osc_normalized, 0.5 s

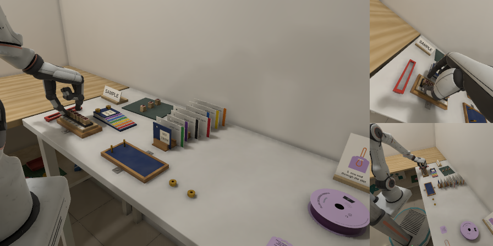R 586 -38 56, 5 -9 -99, 62 -78 10, 12, tips 29 43 177, 30 94 180, 8 57 91, -14 53 84, -30 53 77. Base. Camera -332 -272 444, 88 -17 -44, -17 -98 4

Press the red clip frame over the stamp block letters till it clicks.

[0.085, 0.045, 0.153, 0.017, 0.002, -0.376, 0.83, 0.002, -0.003, 0.000, 0.000, -0.017, -0.009, 0.000, 0.000, 0.000, 0.000, 0.000, 0.000, 0.000, 0.000, 0.000, 0.000, 0.000, 0.000]
